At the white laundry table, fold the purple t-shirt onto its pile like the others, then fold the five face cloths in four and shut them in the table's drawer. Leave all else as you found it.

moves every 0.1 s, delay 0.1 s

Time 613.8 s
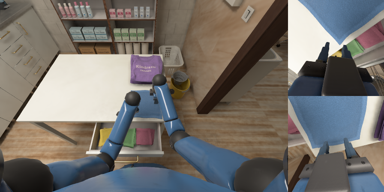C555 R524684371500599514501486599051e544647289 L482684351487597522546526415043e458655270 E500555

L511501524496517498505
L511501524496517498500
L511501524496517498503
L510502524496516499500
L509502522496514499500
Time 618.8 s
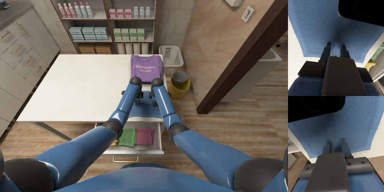C555 R524702373500600500506500600034e543643296 L491702376500600500493500400034e465639301 E500555

hold
R500502500500500500500
R500502500500500500494 L500503500500500500494
hold
L499503499500500500497
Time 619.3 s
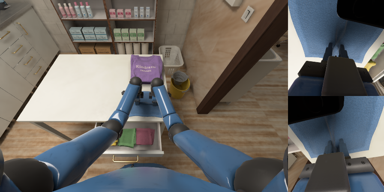C555 R524702374500600500506500600024e543642296 L491702376500600500493500400025e465639301 E500555

hold
hold
R500502500500500500494 L500503500499500500496
hold
hold
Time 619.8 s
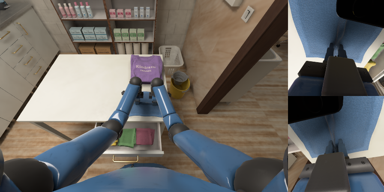C555 R524702374500600500506500600019e543642296 L491702376500600500493500400018e465639301 E500555

R500502500500500500493 L499503500500500500494
hold
hold
R501503499499500500495 L499503499500500501495
hold
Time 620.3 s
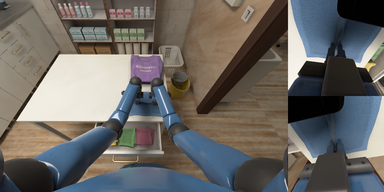C555 R524702374500600500506500600009e543643296 L491702376500600500493500400009e465639301 E500555

hold
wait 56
R501500499500500500500 L499500500500500500500
R501496500501500499500 L499496500501500500500
R500491500503500499500 L500491500502500500500
R500485500504500500500 L500485500504500500500
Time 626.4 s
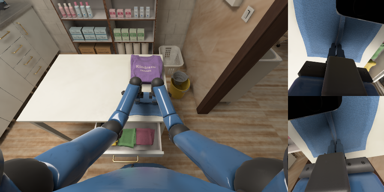C555 R524701373500600502506498600008e543643294 L491701375500600501493501400009e465640299 E500555

R501481500505500500500 L499480500505500500500
R501478501505500499500 L499478501506500500500
R500478501506500499500 L500479501506500500500
R500480502507500499500 L500480502506499500500
R500480504507500499500 L499479504507499500500
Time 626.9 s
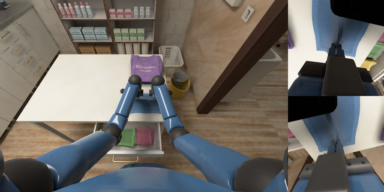C555 R524690374501599512506488599008e544646290 L491690376501599512493512401009e464643294 E500555

R500478506508500500500 L499478506509500500500
R500478508510499500500 L499477508510500499500
R499478511511499499500 L499477510511499499500
R499479513512499499500 L499480512512499500500
R499482515512499499500 L499483513512499500500
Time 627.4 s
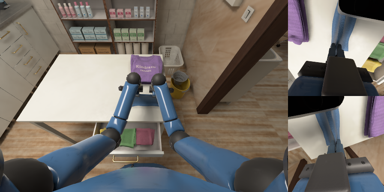C555 R523678379502595530505470595008e543647288 L491678381502596530495530405008e463646291 E500555

R499486516511499499500 L499485515511499500500
R499488517511499500500 L498488517511499500500
R499490519511499500500 L498490518511499500500
R499491519511499499500 L498491517511499500500
R499493516509499499500 L499493514509499500500
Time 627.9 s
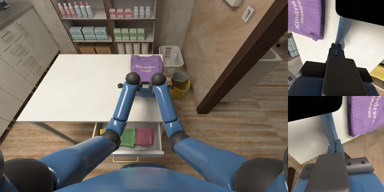C555 R523671388502587549503451587008e543647287 L490671389502587549496549413008e463646290 E500555

R499495511506500500500 L499495510506499500500
R500497506504500500500
L500499501501500500500
L500500500501500500500
hold
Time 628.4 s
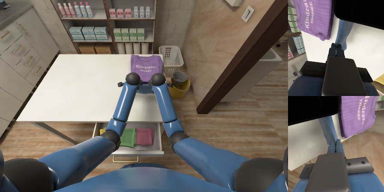C555 R523669392502583556502444583008e543647287 L490670393501583555497555417008e463646289 E500555

hold
hold
hold
hold
hold
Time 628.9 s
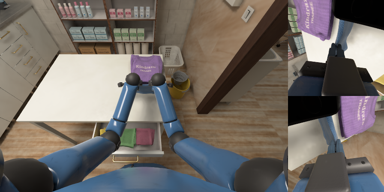C555 R523669392502583556502444583008e543647287 L490670393501583556497556417008e463646289 E500555

hold
hold
hold
hold
hold
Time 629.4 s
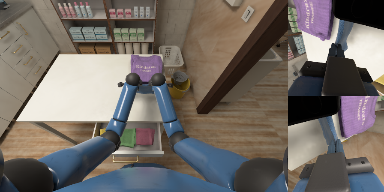C555 R523669392502583556502444583008e543647287 L490670393501583556497556417008e463646289 E500555

hold
hold
hold
hold
hold
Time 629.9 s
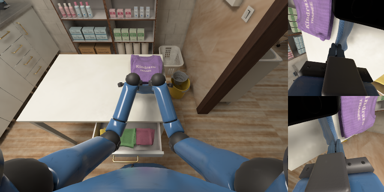C555 R523669392502583556502444583008e543647287 L490670393501583556497556417008e463646289 E500555

hold
hold
hold
hold
hold
R500505498501500500500 L499505498501500500500
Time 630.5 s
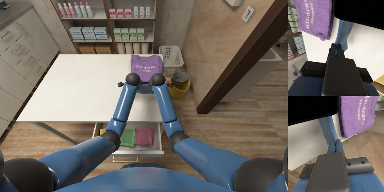C555 R523669392502583556502444583008e543647287 L490670393501583556497556417008e463646289 E500555

R500511497502500500500 L499510497502500500500
R500515495503500500500 L499515495504499500500
R500517494504499500500 L499517493504499500500
R499516491504499500500 L499516490504499500500
R499514488504500500500 L499514487504499500500
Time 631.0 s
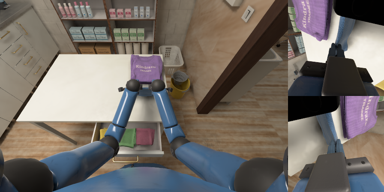C555 R522677389501580560501440580008e545651280 L489678390501580560498560420008e461650282 E500555

R500513484504500500500 L499514484504500500500
R500513482504500500500 L499513482504500500500
R500513481504500500500 L500512480504500500500
R500513480504500500500 L500512479504500500500
R500512479504500500500 L499513479504500500500
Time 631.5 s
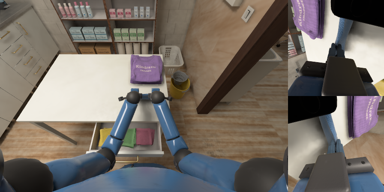C555 R522685380501575566501434575008e548655267 L489685380501575566499566425008e457655269 E500555

R500512478504500500500 L500513478504500500500
R500512478504500499500 L499512478504499500500
R500512479504500500500 L499511479504499500500
R500512480504500500500 L500512480503500500500
R500512480504500500500 L500512480503500500500
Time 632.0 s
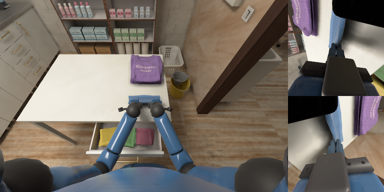C555 R522691368501570571501429570008e553658253 L489692368501570571499571430008e452657256 E500555

R500512480504500500500 L499512480504500500500
R500512480503500500500 L499512480504500500500
R500511481503500500500 L500511481503500500500
R500510484503500500500 L500510484503500500500
R500507488502500500500 L500507488
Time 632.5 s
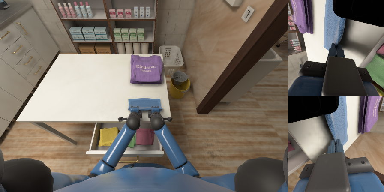C555 R521698358501566576501424566008e558658242 L489698358501566575499575434008e446658246 E500555

R500505492502500500500 L499505492501500500500
L499502497501500500500
hold
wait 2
R500499499500500500496 L500499499500500500496
R500498499500500500510 L500498499500500500510
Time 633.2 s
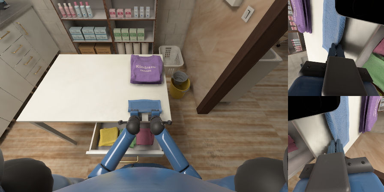C555 R521699355501564577501423564008e559658240 L488699356501565576499576435008e445658244 E500555

R500497499 L500497499
R501497499500500499521 L500497499500500500520
R501498498 L500498498
R500498498500500500513 L500498498501500500517
R499497498 L500497498
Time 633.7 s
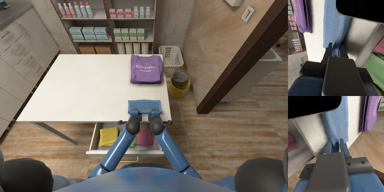C555 R521698355501564576500424564034e559658240 L488698355501565576499576435034e444658243 E500555

R500497496 L500497496500500500500
R500496492 L500495493
R500493489499500500500 L500493489499500500500
R500491485498500500500 L500491484498500500500
R500490482498500500500 L500489482497500500500
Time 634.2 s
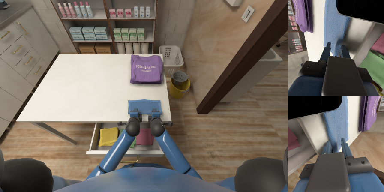C555 R521695351501565576501424565035e561657237 L488696351501565576499576435035e442657240 E500555

R500489484497500500500 L500489484497500500500
R500489489497500500500 L500490489497500500500
R502490495497500500500 L501491495496499499500
R505490500496500500500 L502491500495497498500
R510489502495500500500 L502491502493495496500
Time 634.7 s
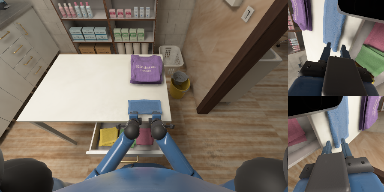C555 R522690345501569572500428569035e563657235 L488690345501570571501571430035e441657240 E500555

R513488503495500500500 L503491503492493494504
R516488503495500500500 L504491503492491492500
R518488503494500500503 L505491503491490492506
R519488504494500500500 L505491504491490492500
R519489504495501500500 L505492504491490492500
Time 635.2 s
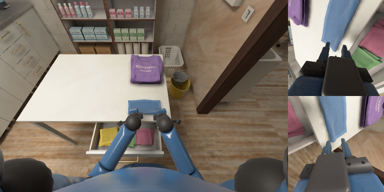C555 R530683346501576564501436576035e559657237 L491685347500580560521558421041e448658248 E500555

R517492503496501500500 L504494504492490494500
R514493503497500500500 L504495503493491495500
R511494502497500499500 L503496502495494496500
R507496501 L502497501497496497500
hold
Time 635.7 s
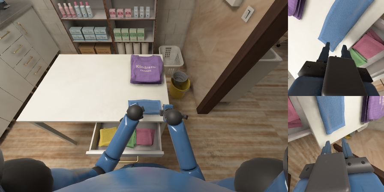C555 R538679347501581559501441581038e557658240 L492682348501587549538545419041e452657256 E500555

R501499500500500500500
hold
hold
R501500500 L500500500499499500500
R502499500 L501500501499498499503
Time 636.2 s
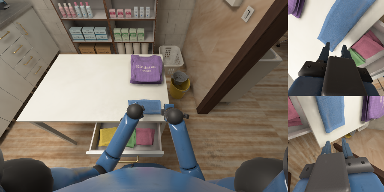C555 R539679347501581559501441581038e557658240 L493682348501588548540544420041e453657256 E500555

R505498501 L502500502498496498500
R508497501499500500500 L502501503498494497500
R510497501 L503501504498492496500
R512496501 L503501504497490495500
R514496501 L503501504496489494500
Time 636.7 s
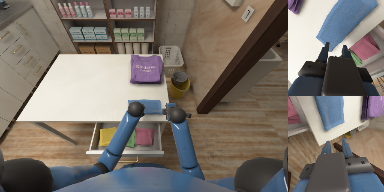C555 R542678348501581558501442581038e557658240 L494683350500589545551539423044e455657260 E500555

R516496501499500500500 L504501505495488494500
R517495501 L505501506495487494500
R517494502500500500503 L505502507495486494500
R518494502 L505502507494485494500
R519494502499500500500 L505502507494485494503
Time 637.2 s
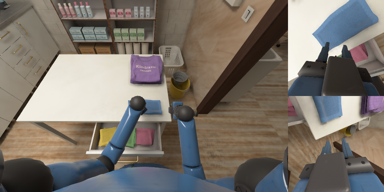C555 R551675348501582558501442582038e556658241 L496684353501593536572525435044e459655267 E500555

R519495501 L505502507494485495500
R519495501 L505503507494484495500
R518494501499501500500 L506502507494485495500
R518494502 L506503507494485496504
R517495502 L505503507495486497500
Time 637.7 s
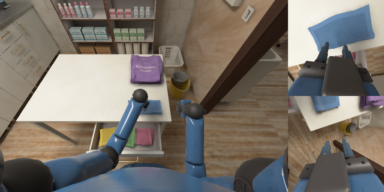C555 R562672349501583556501444583041e555658245 L499685357501597525590510458048e463652276 E500555

R516495501 L504503507495487497500
R514495500 L504503506494489497500
R513496500 L505504506494490498500
R512496501 L505504506495490498500
R511496501 L504505507495491499503
